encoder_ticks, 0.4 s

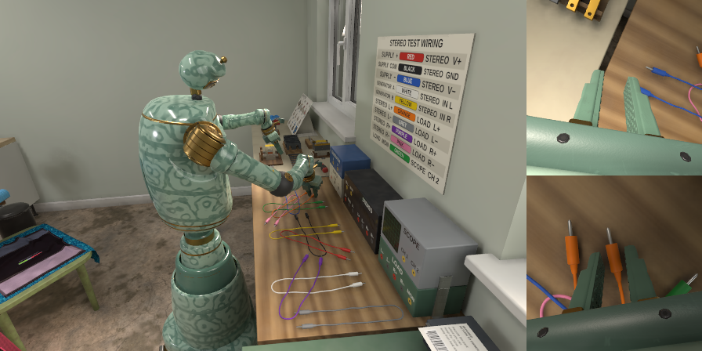R joints 57 -4 -67 59 58 -76 37, 554 89 15, 30 27 -92, 67 -75 0, 23. L joints 42 63 -38 126 86 -106 83, 465 316 175, 40 2 -91, 1 -100 -2, 23. Torso joints 313. Base. Camera 43 -1126 707, 20 89 -41, 97 -25 -7
2701,2001,1288,2719,2710,1181,2463,23,2527,2763,1616,3482,3026,840,2988,23,313,0,0,2048

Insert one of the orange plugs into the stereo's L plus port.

2702,2000,1288,2715,2711,1183,2460,0,2527,2763,1616,3481,3026,840,2987,23,313,0,0,2048
